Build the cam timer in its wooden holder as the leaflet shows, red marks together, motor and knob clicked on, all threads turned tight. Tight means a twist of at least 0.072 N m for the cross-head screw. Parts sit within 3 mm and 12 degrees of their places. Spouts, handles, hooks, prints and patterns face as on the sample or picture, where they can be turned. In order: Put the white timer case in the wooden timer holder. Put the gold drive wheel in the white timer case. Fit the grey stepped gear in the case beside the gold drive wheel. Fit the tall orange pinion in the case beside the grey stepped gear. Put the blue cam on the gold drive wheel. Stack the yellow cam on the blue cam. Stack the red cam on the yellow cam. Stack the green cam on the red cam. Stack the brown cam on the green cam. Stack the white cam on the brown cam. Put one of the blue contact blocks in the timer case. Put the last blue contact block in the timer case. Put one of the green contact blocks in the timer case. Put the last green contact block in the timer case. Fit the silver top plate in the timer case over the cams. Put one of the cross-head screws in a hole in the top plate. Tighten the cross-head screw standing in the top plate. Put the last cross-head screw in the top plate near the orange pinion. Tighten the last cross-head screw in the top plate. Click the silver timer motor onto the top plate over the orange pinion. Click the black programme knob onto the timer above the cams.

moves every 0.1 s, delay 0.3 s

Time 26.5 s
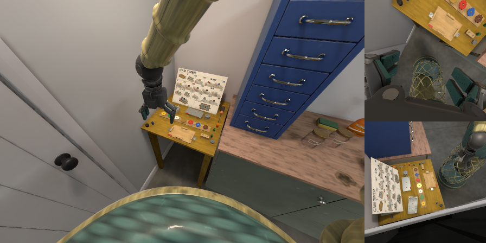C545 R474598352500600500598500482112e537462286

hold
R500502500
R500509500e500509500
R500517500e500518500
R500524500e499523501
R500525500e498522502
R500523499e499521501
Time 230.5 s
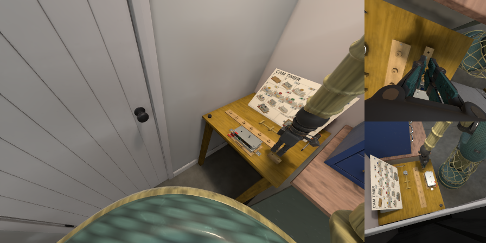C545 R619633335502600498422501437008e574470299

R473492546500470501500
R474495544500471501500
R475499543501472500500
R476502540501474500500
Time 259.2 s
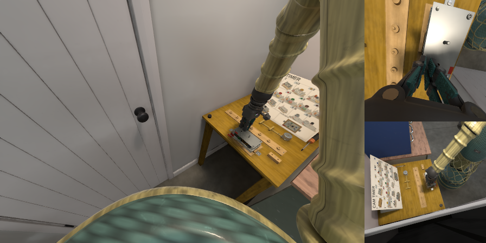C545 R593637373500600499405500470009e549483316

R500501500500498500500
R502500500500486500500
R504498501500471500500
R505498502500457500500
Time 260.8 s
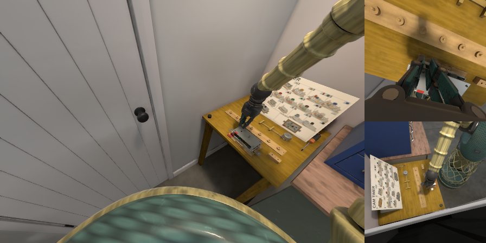C545 R594636379502600501581499442015e594482306

R493501499500444500500e541517491
R493501498500443500500e541519491
R494502497500443500500e541521490
R495501495500443500500e540522490
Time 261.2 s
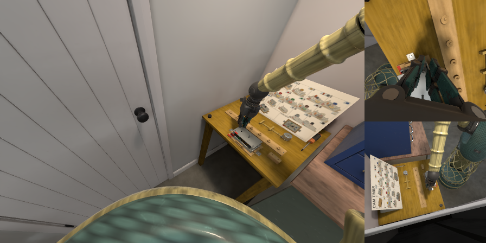C545 R591636380501600502599498512015e612488302

R496500494500445500500e537522490
R497500495500453500500e530520491
R498500496500463500494e522516493
R499500497500479500500e512509496
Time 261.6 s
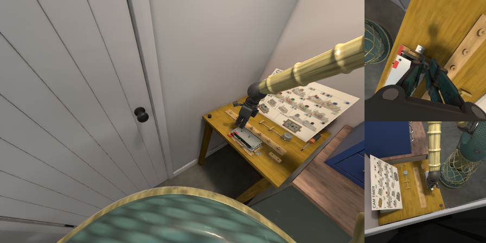C545 R589636378500600502555498583015e629497298

hold
R499500500500499500497
hold
hold
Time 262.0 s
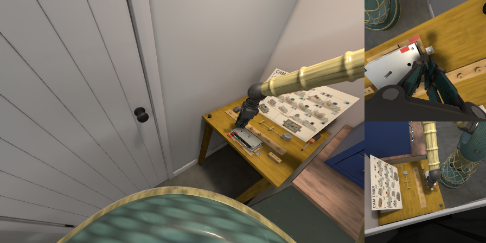C545 R588636377499600502514498599009e635501296

R500500500500503500500
R499500502500515500500
R500500503500529500500
R501500505500543500500e476485508
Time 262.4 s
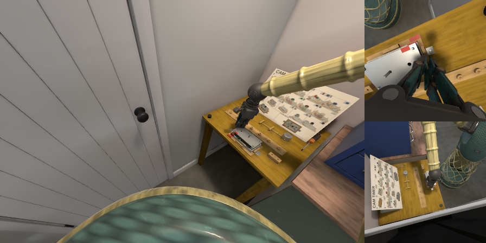C545 R588636377499600502515498599008e634501296

R503500505500552500500
R504500505500556500500
R505500504500557500500
R506500502500557500500e460482510
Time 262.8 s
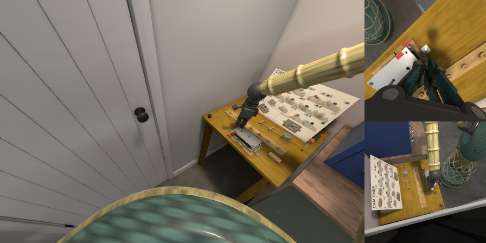C545 R589636379500600502559498580008e624494299

R507500501500557500500e461484510
R507500500500557500500e458485510
R506500499500557499500e457487511
R506500497500557499500
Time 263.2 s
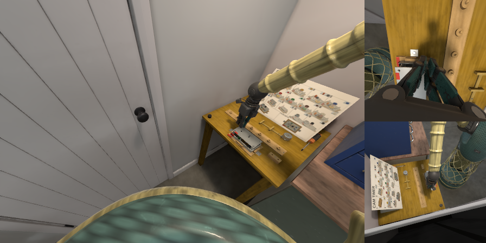C545 R591636380501600502600499508008e608486303

R505500496500557499500
R504500495500557500500
R502500494500557500500
R501500493500557499500e460497508
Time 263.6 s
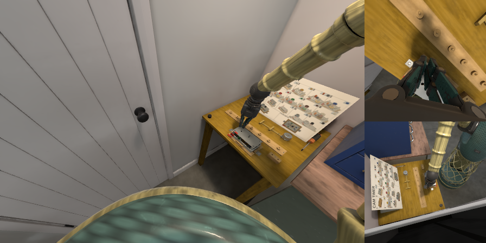C545 R594636379502600501571499429008e590481308

R499500493499557499500e460499508
R498500493499556500500e459500509
R497500493500556500500e457502509
R495500494500557500500e456504509
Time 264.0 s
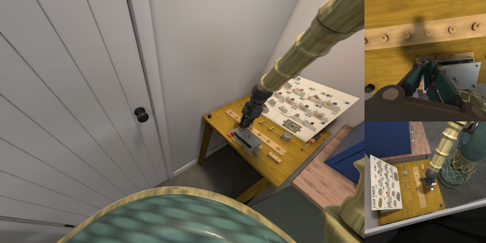C545 R595636376502600500492500400008e573480311

R494500495499556500500e457506509
R496500496499547500500e463507508
R496500498500536500500e471506506
R498500499500520500500e484504503
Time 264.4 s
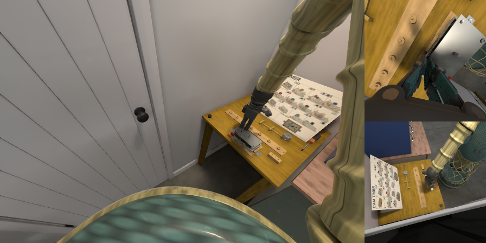C545 R594637373500600499420500440008e556481315

R499499499499507500500
hold
R500500500
R500500500500500500507
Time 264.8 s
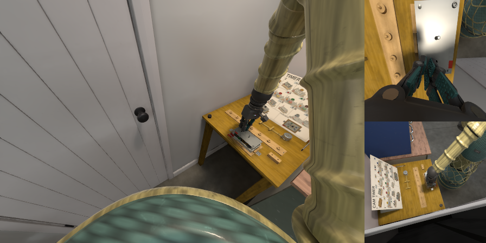C545 R592636373500600498402499481008e548483317

R499500500
R500500500
hold
R501500500500497500500
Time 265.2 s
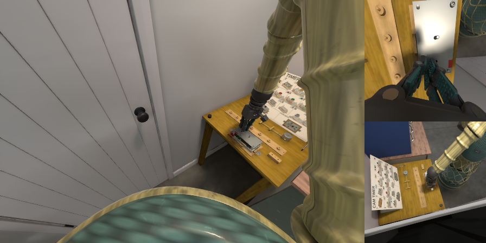C545 R592637373500600498402499481012e547483317

R502499500500485500500
R503498501500471500500
R504498502500457500500e533491492
R505498504500448500500e540492491
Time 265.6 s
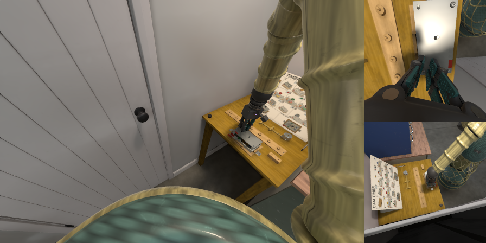C545 R593636373500600498404499472015e550483316

R504498506501444500500e541494491
R503499507500443500500e541497491
R501499507500443500500
R501500507500443500500
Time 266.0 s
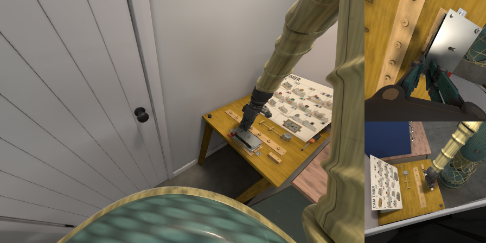C545 R595636374501600499447499415015e565480313

R500500506500443500500
R498500506500443500500
R496500506500443500500e542506491
R495500505500444500500e543508491
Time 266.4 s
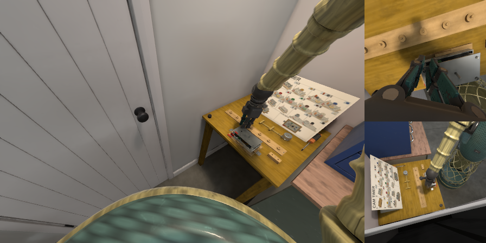C545 R595635377502600500530499405015e582480309

R494500503500444500500e541510491
R493500502500443500500e541512491
R493501501500443500500e541514491
R493501500500443500500e541517491
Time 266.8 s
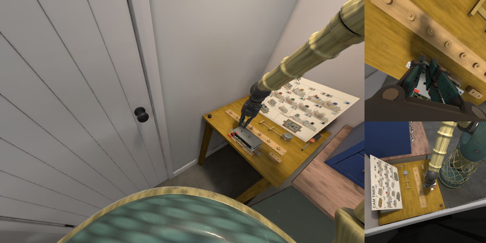C545 R593636379502600501587499450015e599483305

R493502498500443500500e541519490
R494501496500443500500e541521490
R495500495500443500500e540522490
R496501494500445500500e536523490
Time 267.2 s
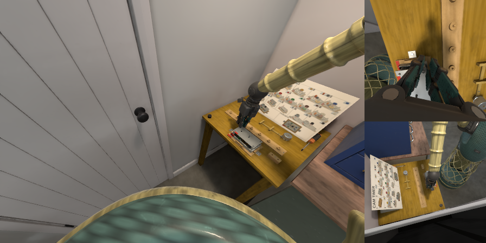C545 R590636380501600502594498534015e617490301

R497501494500453500500e529520491
R498500496500464500500e522516493
R499500498500480500500
R499500499499493500500
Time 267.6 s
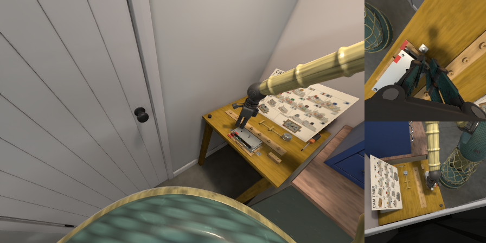C545 R588636377500600502531498595015e632499296

hold
hold
hold
R500500500501500500485
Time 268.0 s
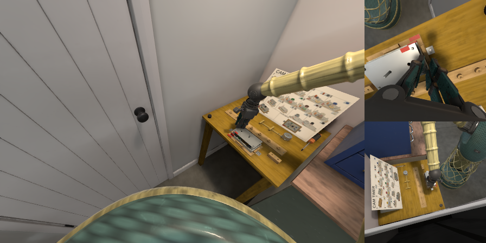C545 R588636377500600501513499599015e635501296

R499500500
hold
hold
R500500501500508500500
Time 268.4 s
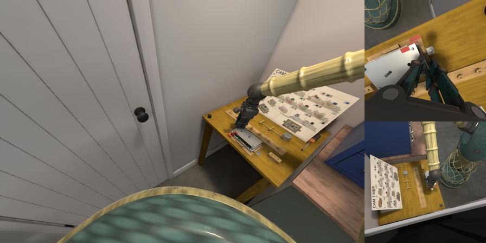C545 R588636377500600502513498599008e635501296

R500500503500522500500
R501500504500536500500
R502500505500548500500e472482509
R504500505500555500500e468481509
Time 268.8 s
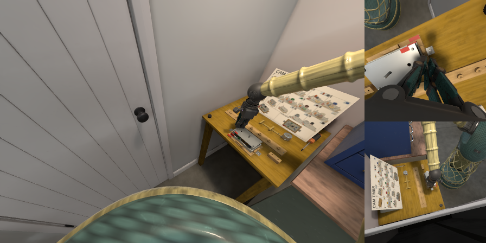C545 R588636377500600502528498596008e632499297

R506500504500557500500
R506500503500557500500
R506500502500557500500
R507500500500557500500
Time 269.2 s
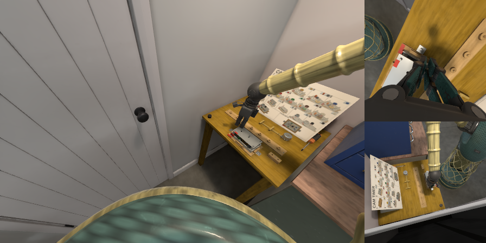C545 R590636379500600502582498558008e619491301

R507500499500557499500e459486510
R506500497500557499500
R505500496500557500500
R504500495500557500500
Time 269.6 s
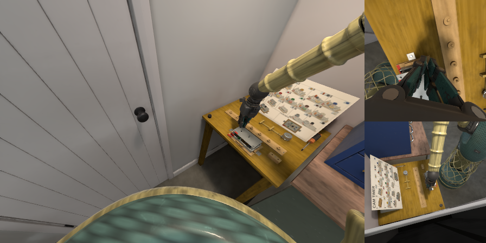C545 R593636380502600502594499465008e602484305

R503500495499557500500
R501500494499557499500e460496510
R500500493500557499500e460497509
R499500493500557500500
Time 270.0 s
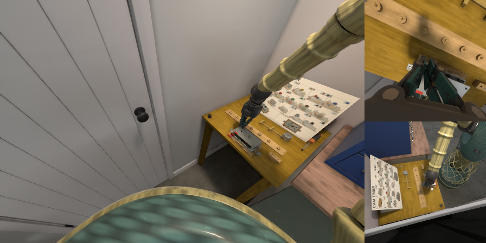C545 R595636378502600501545500410008e584480309

R497500493500557500500
R495500494500557500500
R494500495499557500500
R495500495499552500500e463507508
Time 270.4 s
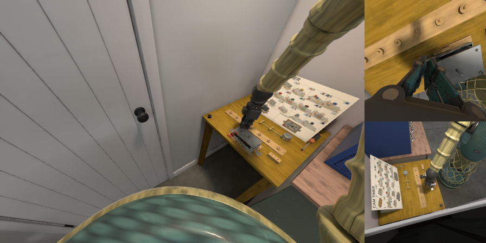C545 R595637375501600499452500412008e567480313

R495500496500543500500e471506506
R497500497500529501500e480505504
hold
R499500499499503500500
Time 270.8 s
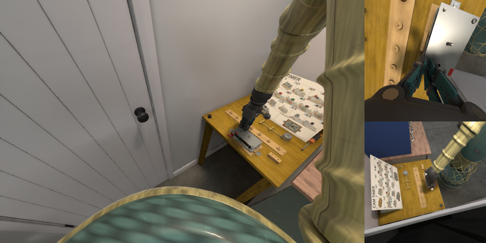C545 R593637373501600499405500470008e551482316

R499500500
hold
R499500499
hold
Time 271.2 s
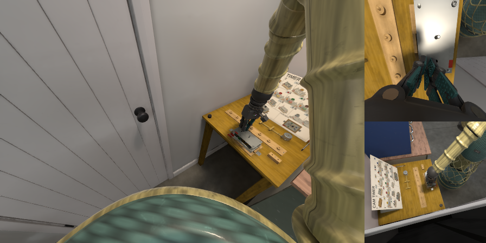C545 R592637373500600498402500481008e548483317

R499500499500499500510
R500499499500500500507
R500498500
hold
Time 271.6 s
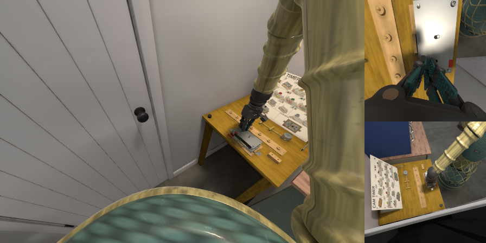C545 R592637373500600498402500481017e548483317

R500499500
hold
hold
hold
R501500500500489500500
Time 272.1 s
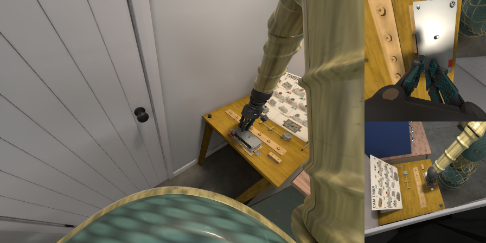C545 R592636373500600498402500481015e548483317

R502500501500477500500
R504500502500467500500
R504501503500460500500e534494494
R503500504500457500500
R503500504500458500500
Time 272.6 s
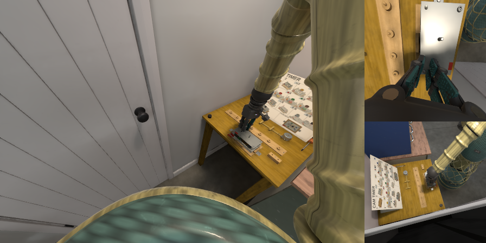C545 R593636373501600498409500460015e554481315

R502500504500464500500
R502500503500472500500
R502500501500484500500
hold
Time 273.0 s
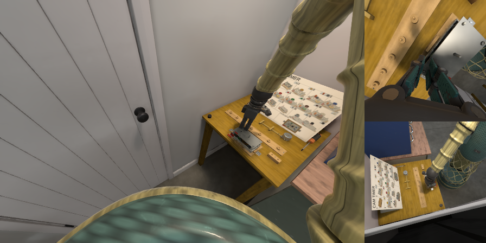C545 R594637374502600498450499414015e567480313

hold
hold
R500500500500500500485
hold
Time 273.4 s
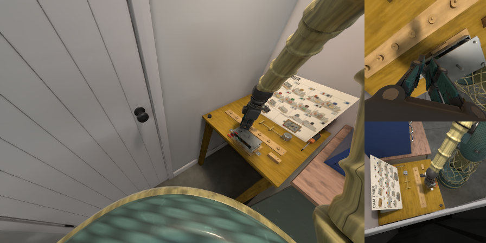C545 R595636375502600499468499405015e570480312

hold
hold
R498500500500506500500
R498500499500517500500
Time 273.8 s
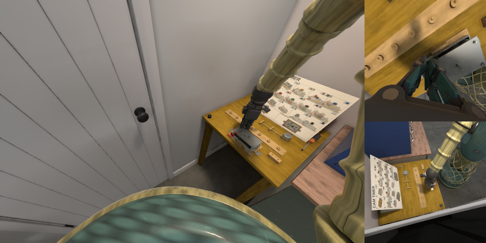C545 R595637375502600499468499405008e570480312

R497500497500528500500
R497500496500537500500
R496500496500542500500e471504506
R495501497500544500500e470505506
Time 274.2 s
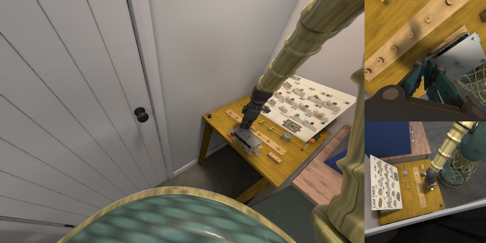C545 R594637374501600498447499415008e565480313

R495501497500540500500
R496500497499533500500
R498500498499522500500
hold
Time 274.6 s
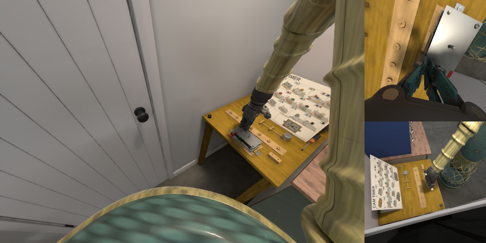C545 R593637373500600499410500456008e553482316

R500500499500502500500
R499500499
hold
R499500499500500500510
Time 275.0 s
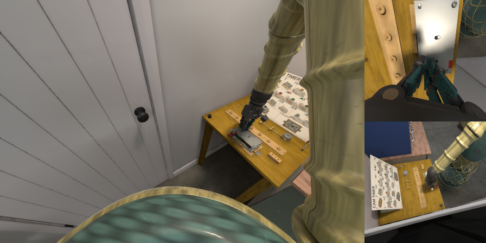C545 R593637373500600498402500481008e548483317

R500499499500500500507
R500498500
hold
hold
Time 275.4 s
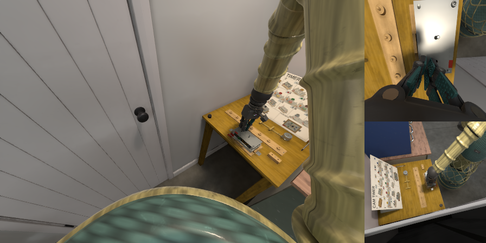C545 R592637373500600499402500481014e548483316

hold
R500495499
R503490499500499500500
R514489498500494500500
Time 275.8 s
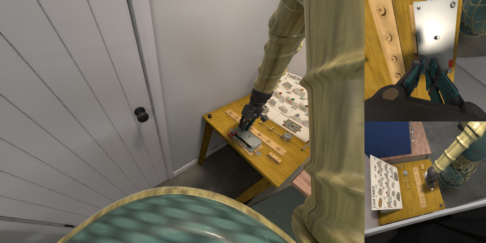C545 R592636373500600498402500481015e548483316

R528491496500489500500
R540495495500485500500
R547498493500482500500
R550500493500481500500e553498493
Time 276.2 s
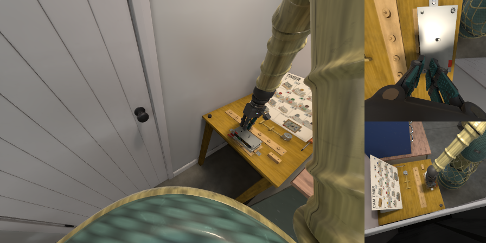C545 R597632372500600498403500475015e553480314

R551501493501481500538e554500492
R550502492501481500500e550502491
R549503492500481500500e547504491
R547503492500482499500e545506490
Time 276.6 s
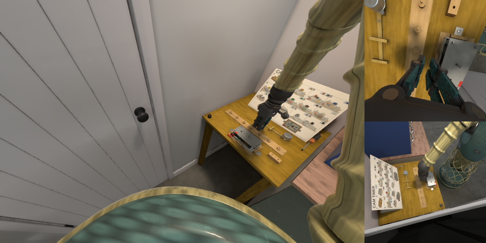C545 R617632369500600499413499450015e575479311

R546503493501483499500e542507490
R543504494501484500500e539508490
R540505495500485500500e537509491
R536507495500486499500
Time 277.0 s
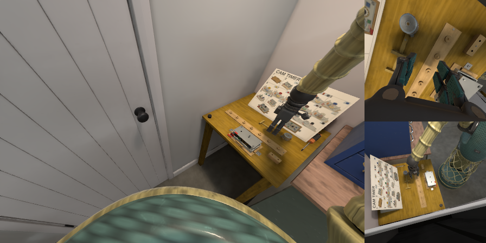C545 R638633366500600499430500428053e594482306

R530509495500488499500
R518510497500493499500
R506509499500497500500
R500505500
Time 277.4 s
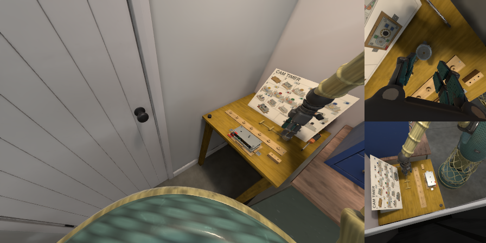C545 R655636363500600500448500415053e609486303

hold
hold
hold
hold
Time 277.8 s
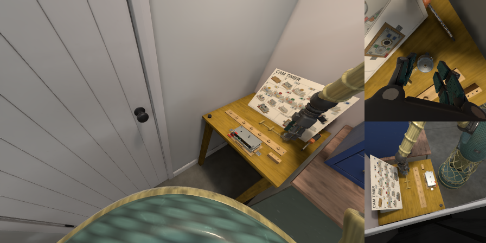C545 R658639363500600500452500412053e612488303

R499500501
hold
R499505500
R499510500501501500500
R499512500500502500500
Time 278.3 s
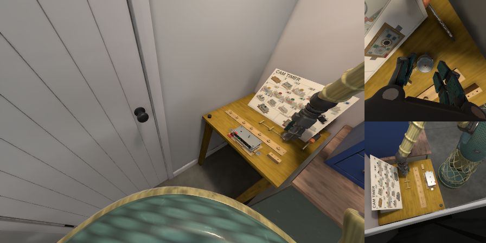C545 R658639363500600500452500412053e612488303

R499511499
R499507500
R500502499
hold
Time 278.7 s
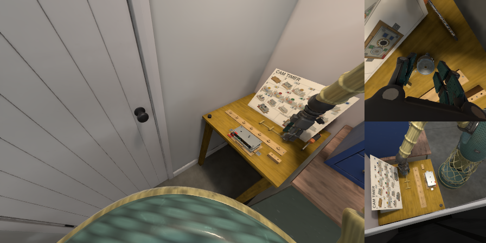C545 R658643363500600500451500413053e612491306

R500499499501500499477
hold
R499499501500500500500
R499499500
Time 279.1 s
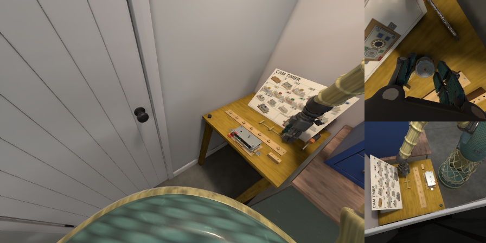C545 R658645363501600500451500413048e613491306

R500498500
R500494500
R497488500
R485483500
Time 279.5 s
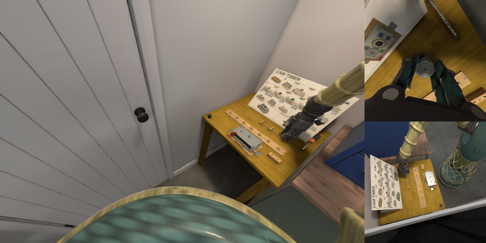C545 R658645363500600500451500413040e613491306

R472480501
R458481502
R450482503e467481497
R447485503500499500500
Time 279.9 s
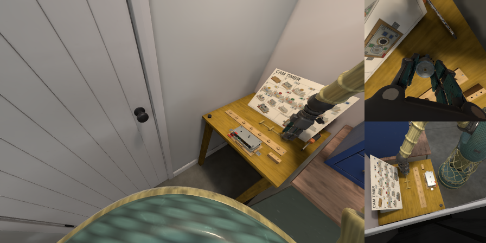C545 R654640363500600500451501413039e607486304

R446486503
R446487503
R447488503499499501500
R449490503
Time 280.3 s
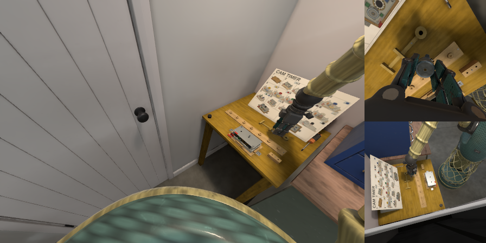C545 R630632364501600501451501413039e591478303

R451491504e470491496
R453494503
R455496503500499500500
R460501503
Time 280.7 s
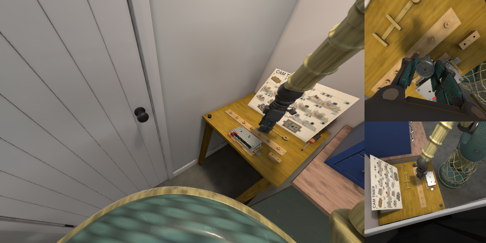C545 R611628366501600500452500412039e575473302

R466507502
R479511501
R492511500
R498506500
